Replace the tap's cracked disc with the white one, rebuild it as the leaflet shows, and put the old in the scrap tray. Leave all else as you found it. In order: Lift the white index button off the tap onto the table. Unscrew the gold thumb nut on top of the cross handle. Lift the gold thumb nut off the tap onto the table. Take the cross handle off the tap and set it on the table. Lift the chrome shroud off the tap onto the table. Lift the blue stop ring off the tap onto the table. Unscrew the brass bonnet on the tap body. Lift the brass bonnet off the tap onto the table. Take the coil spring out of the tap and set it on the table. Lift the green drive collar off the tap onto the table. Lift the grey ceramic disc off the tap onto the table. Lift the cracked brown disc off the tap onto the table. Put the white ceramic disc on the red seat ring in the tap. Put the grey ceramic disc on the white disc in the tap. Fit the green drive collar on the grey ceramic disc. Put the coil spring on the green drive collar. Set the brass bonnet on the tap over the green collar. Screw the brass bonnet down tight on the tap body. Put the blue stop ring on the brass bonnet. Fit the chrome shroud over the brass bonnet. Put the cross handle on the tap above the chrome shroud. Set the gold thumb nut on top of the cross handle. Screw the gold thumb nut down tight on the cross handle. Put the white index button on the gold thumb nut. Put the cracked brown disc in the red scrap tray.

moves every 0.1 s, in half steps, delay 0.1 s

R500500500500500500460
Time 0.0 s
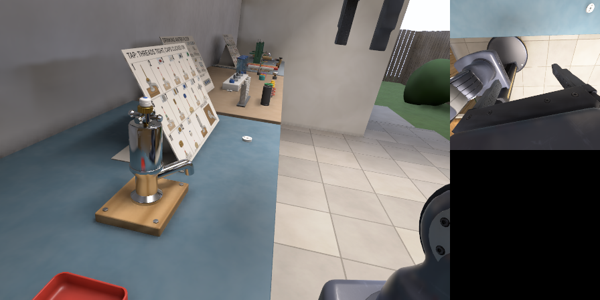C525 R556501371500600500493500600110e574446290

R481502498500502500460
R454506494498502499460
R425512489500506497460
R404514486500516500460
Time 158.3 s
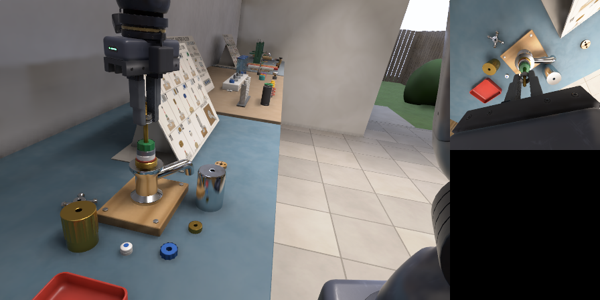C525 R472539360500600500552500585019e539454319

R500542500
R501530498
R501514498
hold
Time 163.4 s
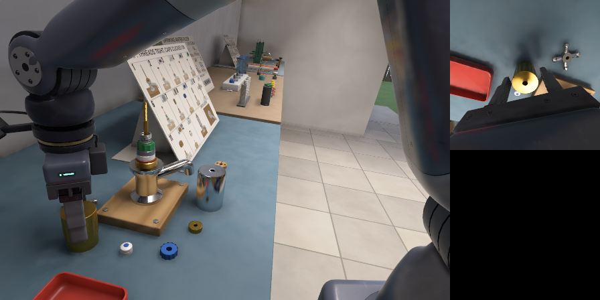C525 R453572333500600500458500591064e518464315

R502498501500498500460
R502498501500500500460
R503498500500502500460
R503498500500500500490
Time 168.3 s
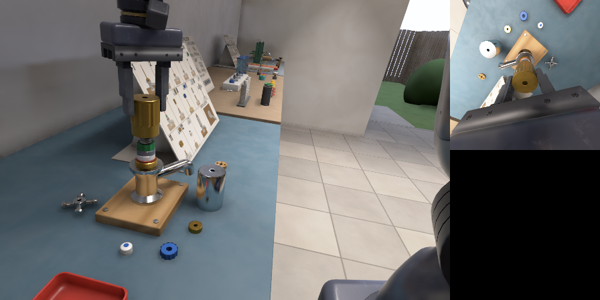C525 R471536360500600500428500431047e540453319

hold
hold
R500496500
R500500500
R501520498
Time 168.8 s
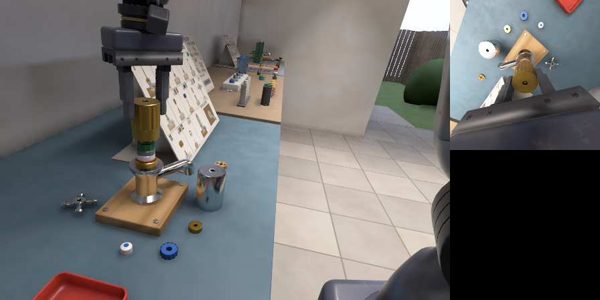C525 R471536360500600500428500431047e540453319

R501538498
R501536498
R503522500
R503510500
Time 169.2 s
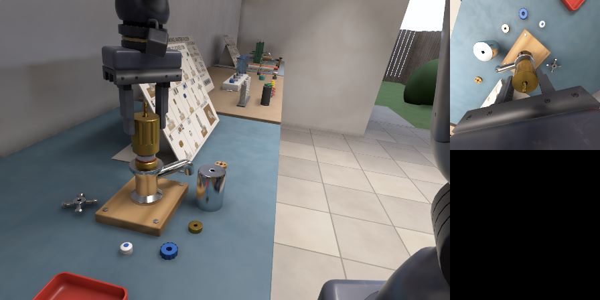C525 R471543360500600500428500431047e538454320

hold
hold
hold
R500506500
R502516501
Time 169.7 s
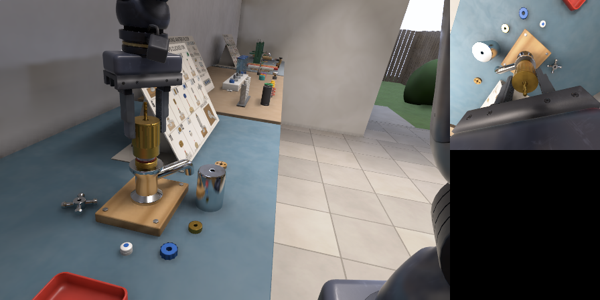C525 R471544360500600500428500431047e538455320

R502516501
R503510500
hold
R502500501
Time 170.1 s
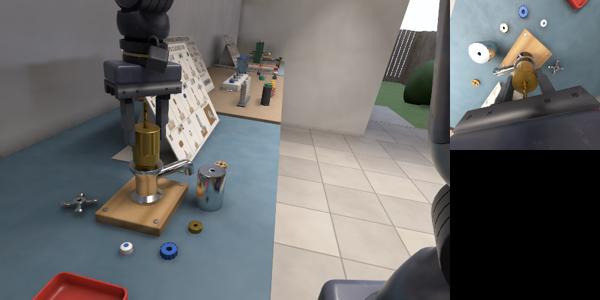C525 R471548360500600500428500431047e537455321

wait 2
R502500501500546500500
R502500501500592500500
R502500501500610500500
R502500501500608500500
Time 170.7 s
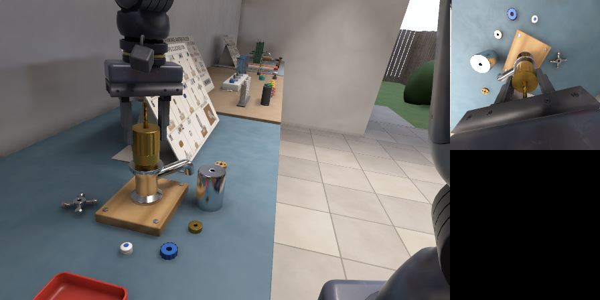C525 R471548360500600500405500468047e537455321

R502500501500610500500
R502500501500610500500
R502500501501610498500
R502500501501610498500
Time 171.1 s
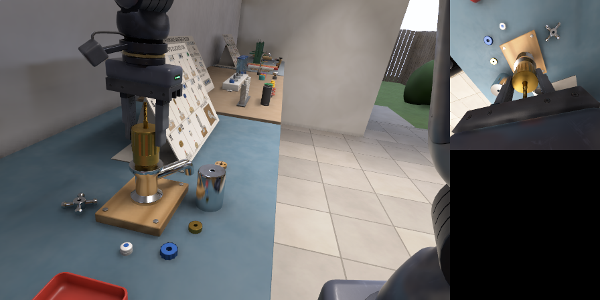C525 R471548360500600500408500538047e537455321

R502500501500610500500
R503500500500612500500
R503500500500608500500
R503500500500610500500
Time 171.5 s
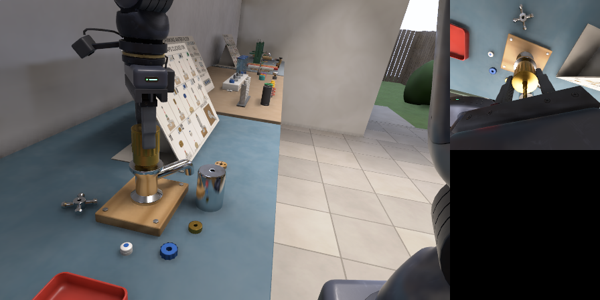C525 R471548360500600500476500597047e537455321

R503500500500610500500
R503500500500608500500
R503500500501610498500
R503500500501612498500
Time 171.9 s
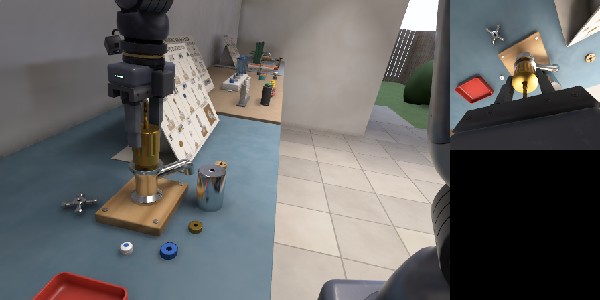C525 R471548360500600500556500583047e537455321

R503500500501608498500
R503500500501608498500
R503500500501612498500
R503500500501610498500
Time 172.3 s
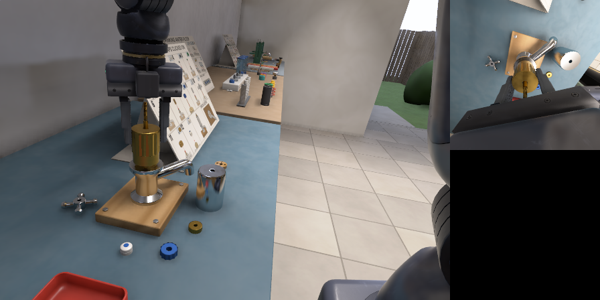C525 R471548360500600500599500515047e537455321

R503500500501608498500
R501500498501610498500
R501500498501608498500
R501498498500608500500
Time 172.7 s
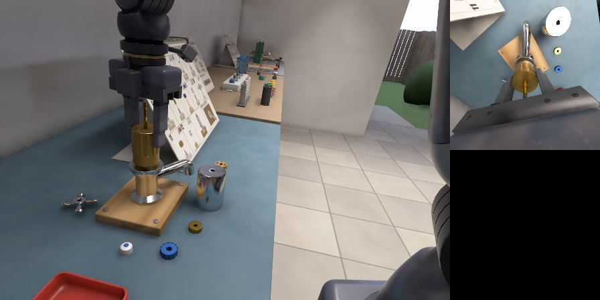C525 R471548360500600500578500438047e537455321

R501498498500610500500
R501496498500612500500
R500496500500612500500
R500494500500602500500
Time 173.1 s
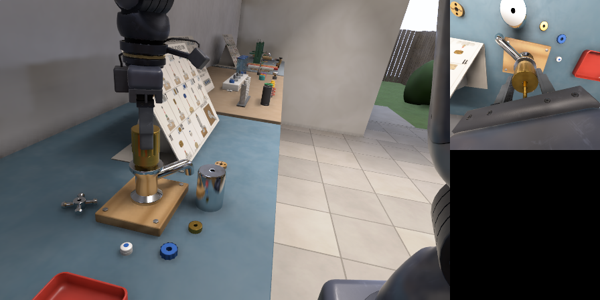C525 R471548360500600500518500402047e537455321

R500494500500564500500
hold
hold
hold
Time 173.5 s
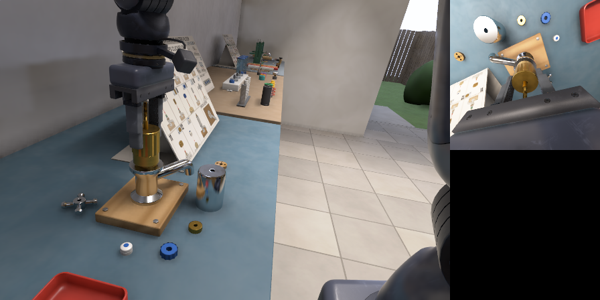C525 R471548360500600500469500405047e537455321

R500496500500500500510
R500496500500500500509
hold
R503500500
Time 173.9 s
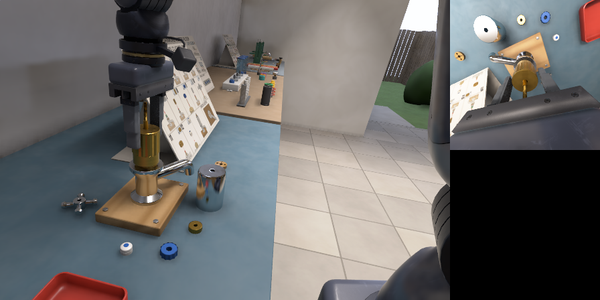C525 R471547360500600500469500405056e537455321

R503500500500476500500
R503500500500432500500
R501500498500400500500
R501500498500392500500
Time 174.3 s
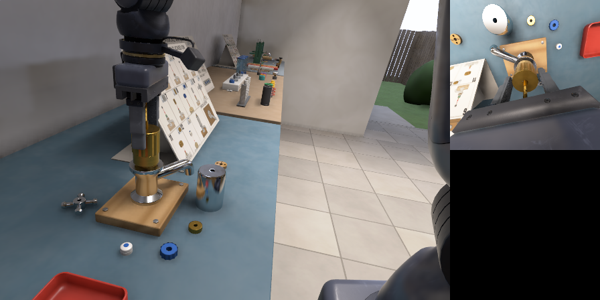C525 R471548360500600500512500401056e537455321

R503500500500390500500
R502498501500388500500
R500498500498390499500
R500500500498392499500
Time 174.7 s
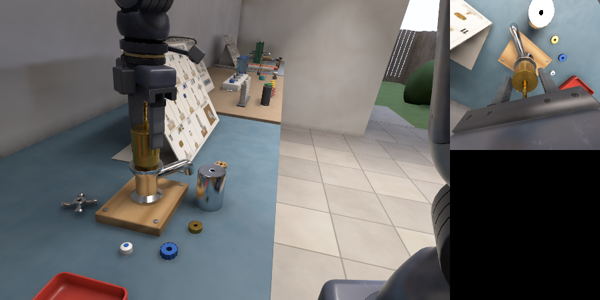C525 R471547360500600500575500434056e537455321

R501500498500390500500
R503500500499388502500
R503500500499388502500
R500500500500390500500
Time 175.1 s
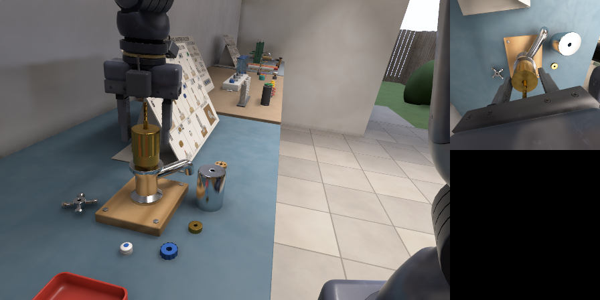C525 R472548360500600500598500522056e537455321

R500498500500390500500
R500498500500390500500
R502500501500390500500
R503500500500392500500
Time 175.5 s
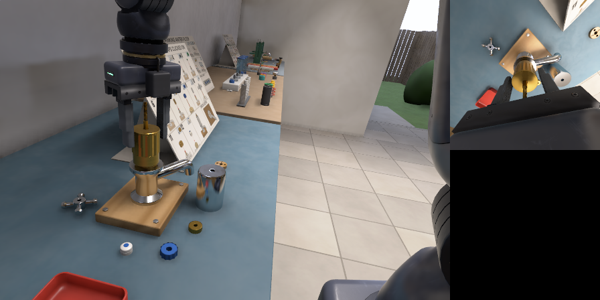C525 R471548360500600500558500581056e537455321

R501500498500390500500
R500498500500390500500
R500498500500390500500
R503500500500390500500
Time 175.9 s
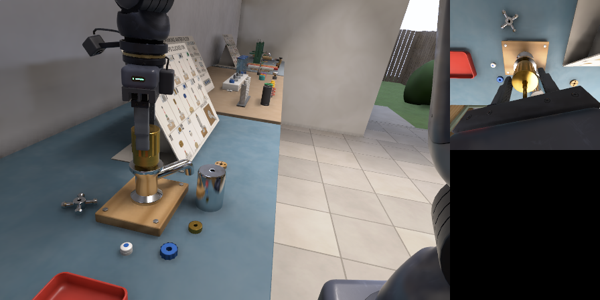C525 R471548360500600500469500595056e537455321

R503500500500390500500
R500498500500390500500
R500498500500390500500
R501500498500390500500
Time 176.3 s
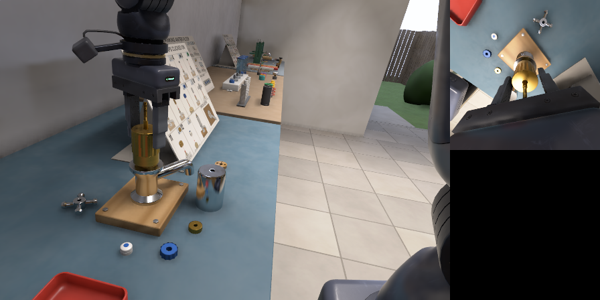C525 R471548360500600500414500550056e537455321

R503500500500390500500
R502500501500392500500
R500500500500390500500
R500500500500390500500
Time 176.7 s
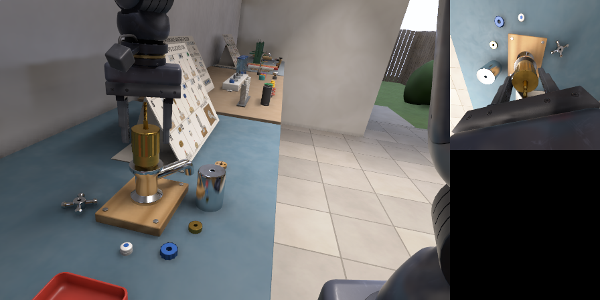C525 R471548360500600500408500460056e537455321

R501498498500416500500
R503498500500460500500
R503500500500490500500
hold
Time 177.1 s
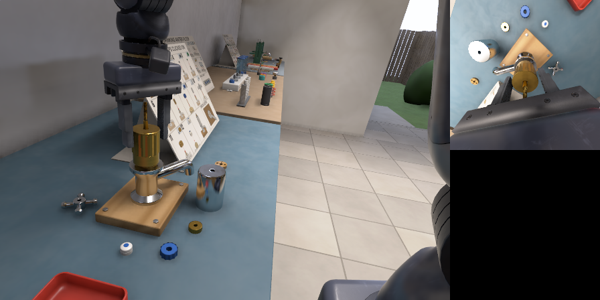C525 R472548360500600500430500428056e537455321

R500500500500500500460
R500498500500500500460
R500498500500500500460
R502498501500500500490
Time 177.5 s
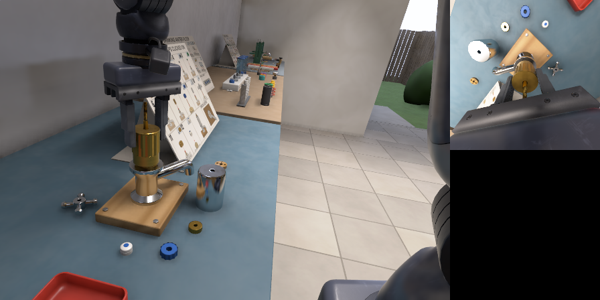C525 R471548360500600500430500428047e537455321

R502498501500526500490
R502498501500570500490
R502498501502600501500
R502498501502610501500
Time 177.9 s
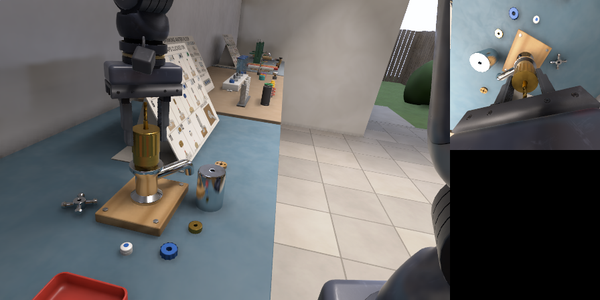C525 R471548360500600500406500465047e537455321

R502498501502610501500
R502498501503610500500
R502498501503610500500
R502498501501610498500
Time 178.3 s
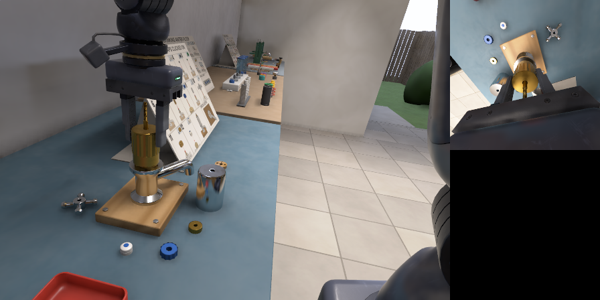C525 R471548360500600500411500546047e537455321

R503498500501610498500
R503498500501610498500
R503498500501608498500
R503498500501610498500
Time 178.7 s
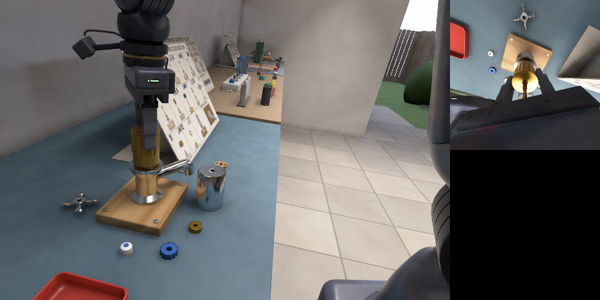C525 R471548360499600500475500597047e537455321

R503498500501610498500
R503498500501612498500
R503498500501610498500
R503498500501610498500
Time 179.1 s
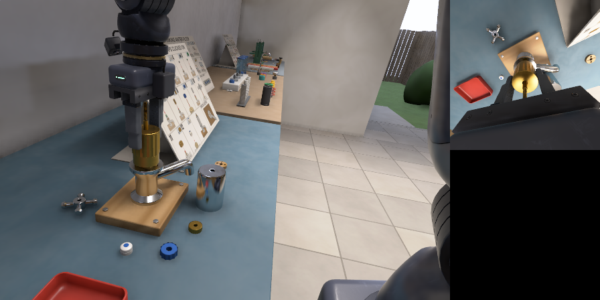C525 R471548360499600500555501584047e537455321

R503498500501608498500
R503498500500610497500
R503498500500612497500
R503498500501610498500
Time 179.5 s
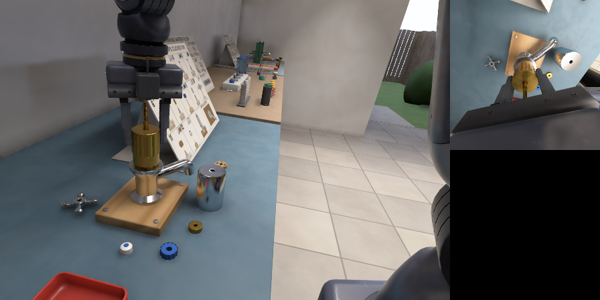C525 R471548360499600500599501516047e537455321

R503498500501610498500
R503498500500608497500
R503498500498610499500
R503498500500612500500
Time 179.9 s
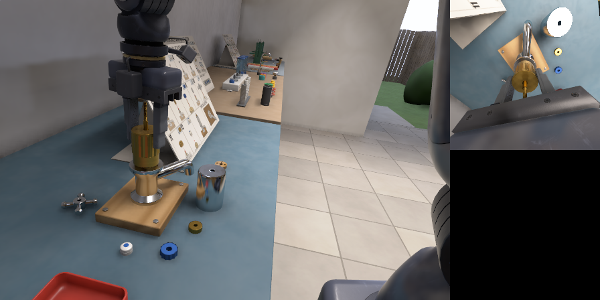C525 R471548360499600500578501438047e537455321

R503498500500610500500
R503498500500610500500
R501498498500608500500
R503498500500610500500
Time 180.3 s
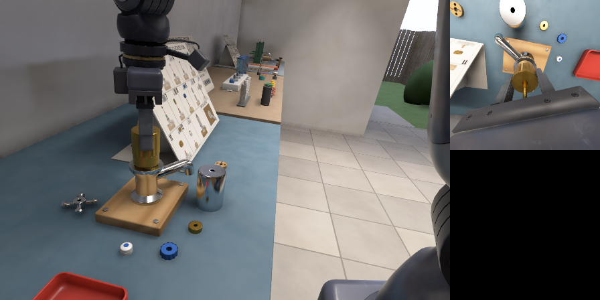C525 R471548360500600500517500402047e537455321

R503498500500586500500
R503498500500540500500
R503498500500510500500
hold
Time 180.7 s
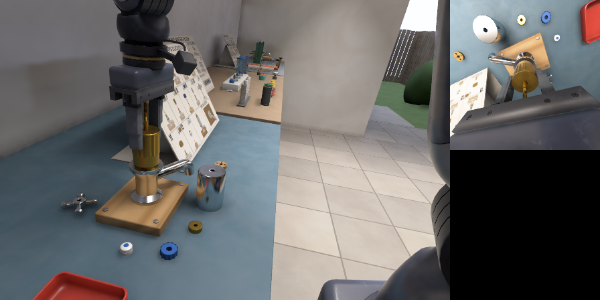C525 R471548360500600500468500405047e537455321

hold
R503498500500498500510
R503498500500498500509
hold
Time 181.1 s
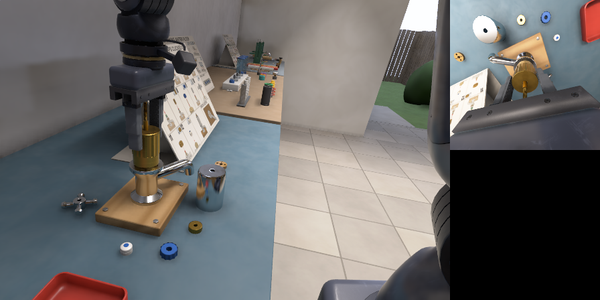C525 R472548360500600500469500405055e537455321

R500500500
R500500500500476500500
R500500500500432500500
R500498500500400500500
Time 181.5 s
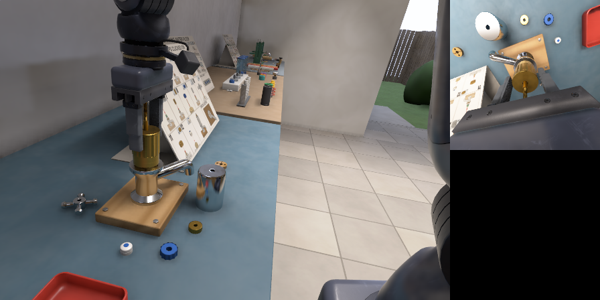C525 R472548360500600500482500402056e537455321

R500498500498390499500
R501498498498388499500
R501500498500388500500
R503500500499392502500
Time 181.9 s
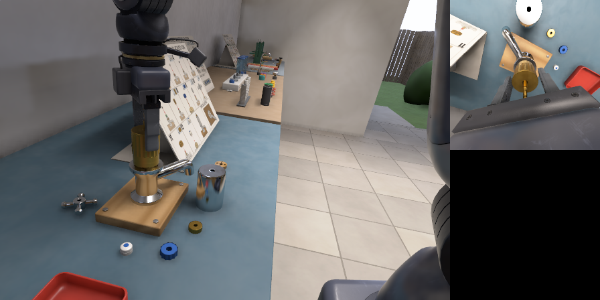C525 R471548360500600500560500420056e536455321

R502500501500390500500
R502498501500390500500
R501498498500388500500
R500500500498392499500
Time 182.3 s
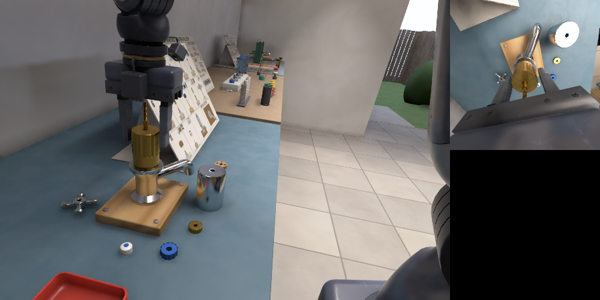C525 R472548360500600500600500491056e537455321

R500500500498390499500
R500500500500390500500
R503498500500390500500
R503498500500388500500
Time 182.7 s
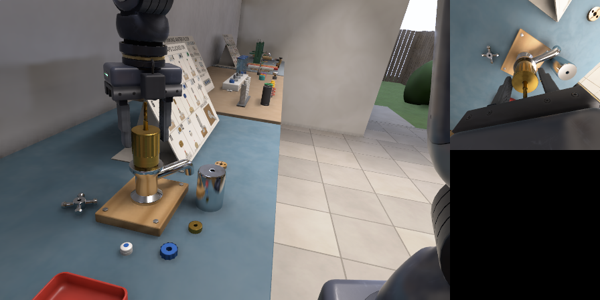C525 R471548360500600500567500574056e537455321

R500498500500388500500
R500500500498390499500
R501500498498388499500
R503500500500392500500
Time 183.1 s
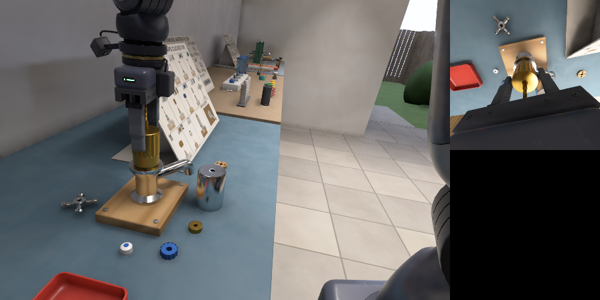C525 R471548360500600500489500599056e536455321

R503498500499390502500
R500498500500388500500
R500498500500388500500
R500500500500390500500
